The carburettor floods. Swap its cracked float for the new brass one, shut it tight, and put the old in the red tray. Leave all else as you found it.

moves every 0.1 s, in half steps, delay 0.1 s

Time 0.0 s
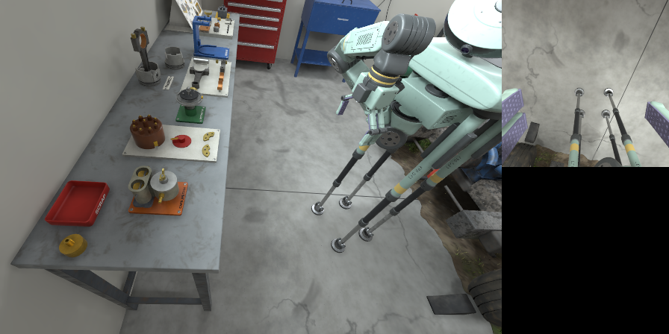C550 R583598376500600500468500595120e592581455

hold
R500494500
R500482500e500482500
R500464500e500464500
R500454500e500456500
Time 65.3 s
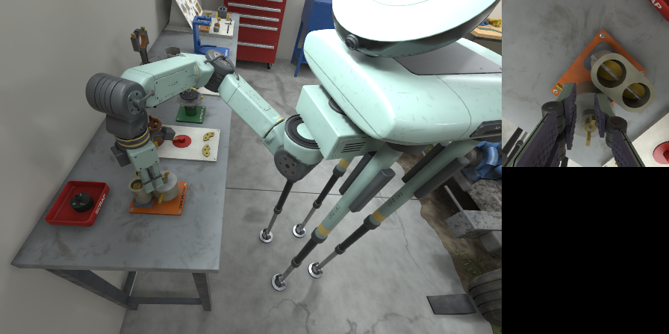C550 R448624338500600500435500576024e482589417

R503500503
R511502515
R520504526
R524502529e526500529
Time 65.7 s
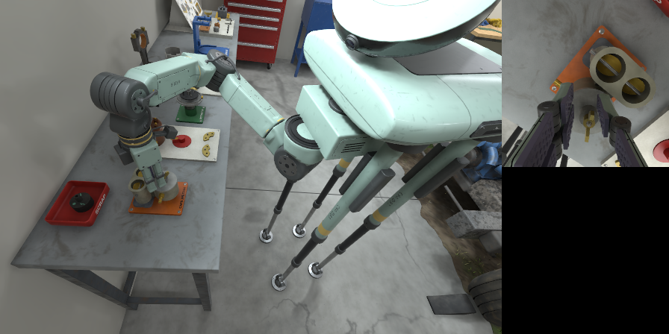C550 R450625340500600500435500576026e483590419

R520502526
R512502518
hold
R500500500
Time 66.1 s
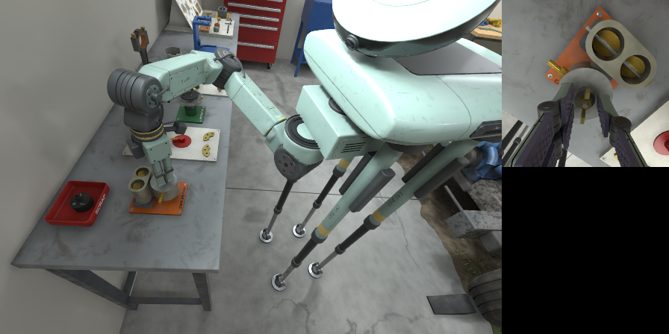C550 R454625344500600500435500576026e487590424

hold
R500500500500500500474
hold
hold
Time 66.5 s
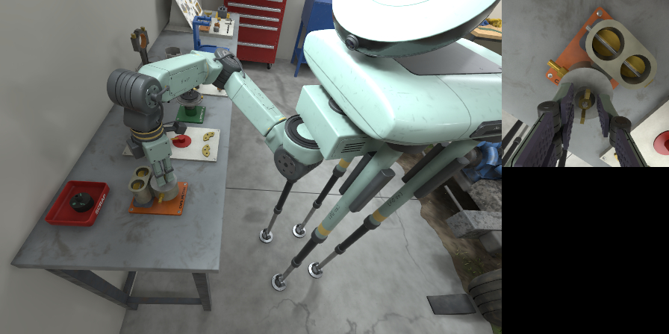C550 R453625344500600500435500576025e487590424

hold
hold
hold
hold
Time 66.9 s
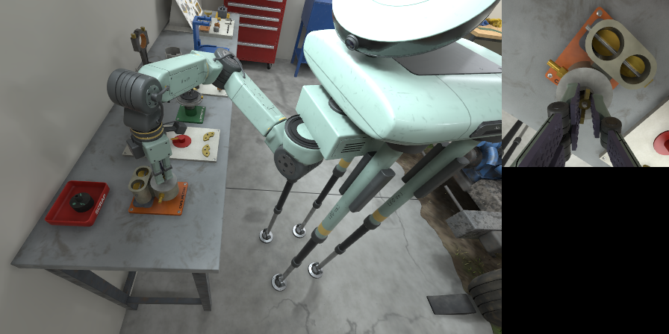C550 R453625344500600500435500576012e487590424

hold
R500500500500508500500
R500500500500544500500
R500500500500584500500
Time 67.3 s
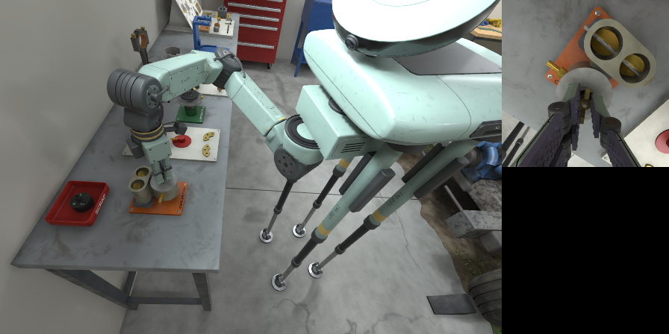C550 R453625344500600500440500580011e487590424

R500500500500602500500e531448500
R500500500500604500500e523462498
R500500500500588500500e506490500
R500500500500568500500
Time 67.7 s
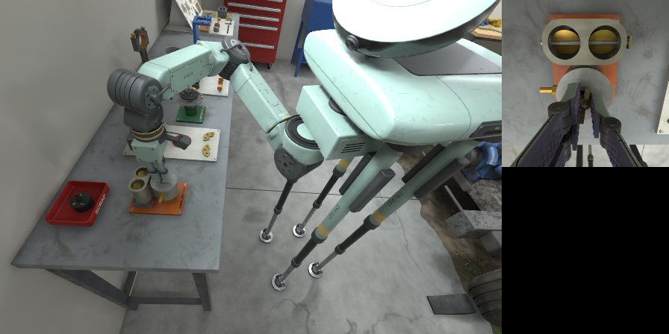C550 R454625344500600500509500600011e492582424

R500500500500558500500e502496500
R500500500500556500500e496506501
R500500500500544500500
R500500500500528500500
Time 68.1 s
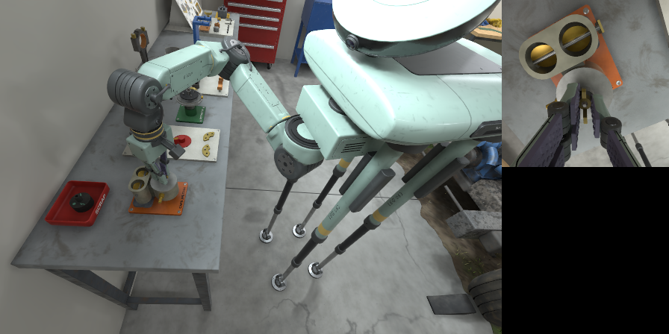C550 R454625344500600500549500587012e492582424

R500500500500520500500
R500500500500520500500e498502500
R500500500500520500500e492514500
R500500500500520500500e491516502
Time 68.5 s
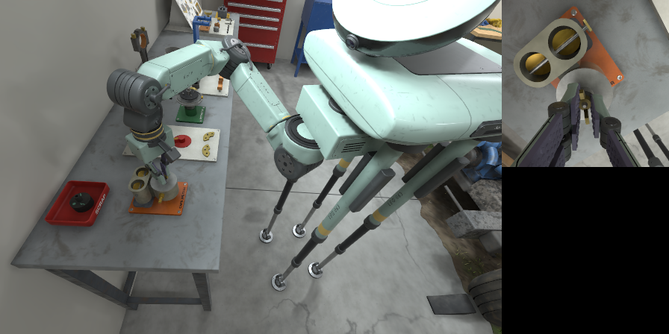C550 R454625344500600500562500579011e493581424

R500500500500522500500
R500500500500498500500e502498500
hold
hold
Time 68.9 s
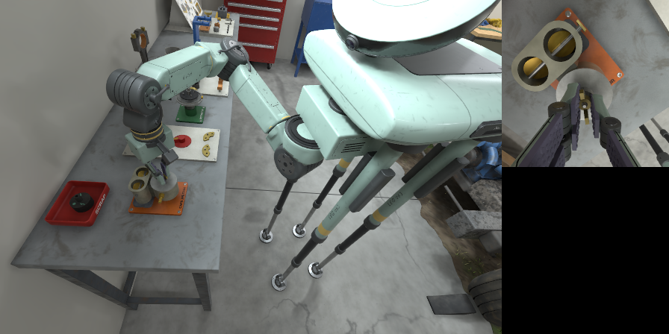C550 R454625344500600501566499575011e492582424

hold
hold
R500500500500498500519
hold
hold
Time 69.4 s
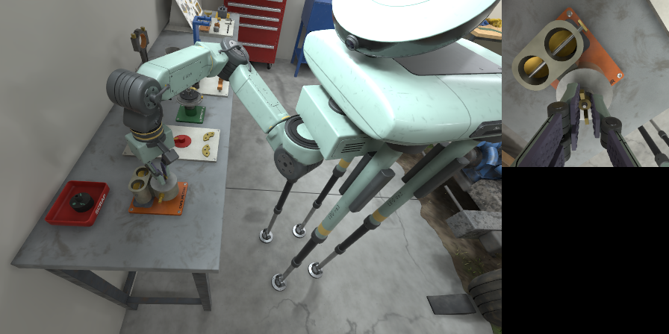C550 R454625344500600501565499576014e492582424

hold
hold
hold
R500498500500500500540
R500480500500500500540
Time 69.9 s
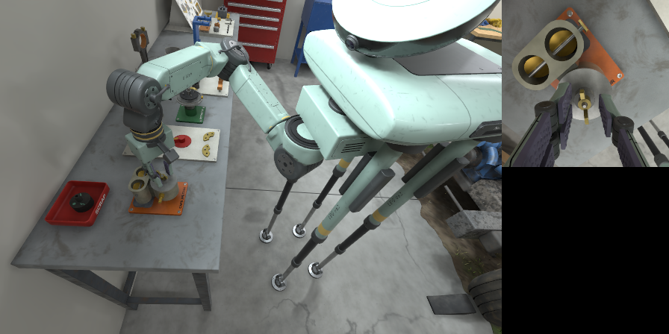C550 R454625344500600501565499576030e492582424

R502456500500500500540
R516434500500500500540
R535424501500500500540
R555430502500500500540
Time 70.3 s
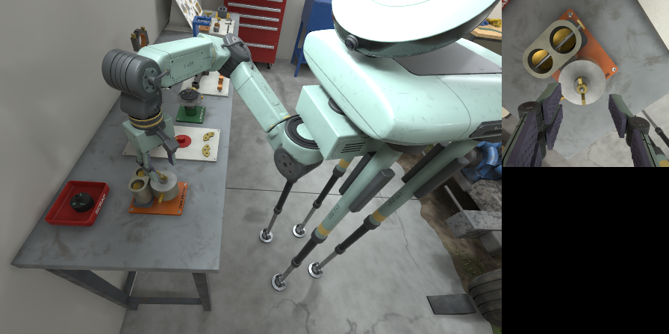C550 R456615344500600500565500576056e493579423

R570442501500500500540
R564462502500500498540
R547476502500500498540
R525488500500500498533
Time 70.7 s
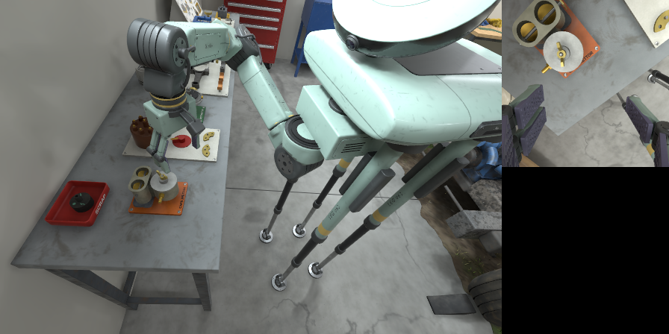C550 R469603345500600500565500576092e499573424

hold
hold
R500502500
hold
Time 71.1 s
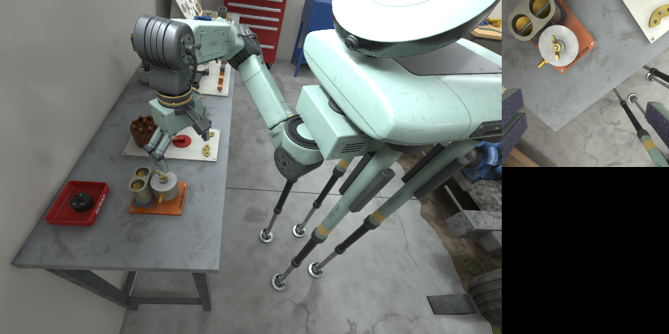C550 R471602344501600500565499576120e500573424

hold
hold
hold
hold
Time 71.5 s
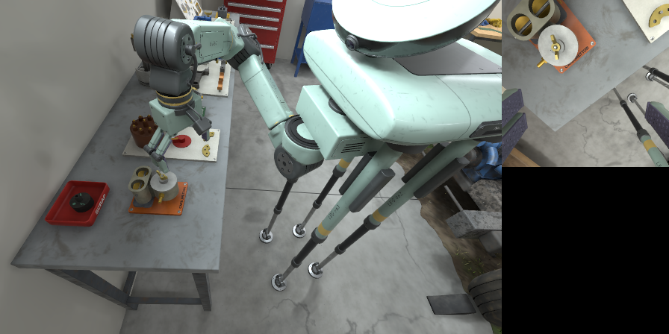C550 R471603345501600500565499576120e500573424

hold
hold
hold
hold
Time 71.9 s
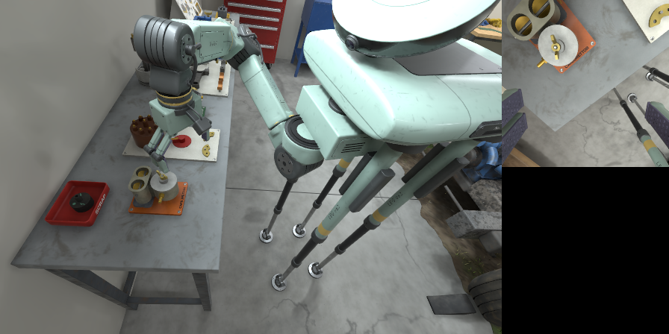C550 R471603345501600500565499576120e500573424

done
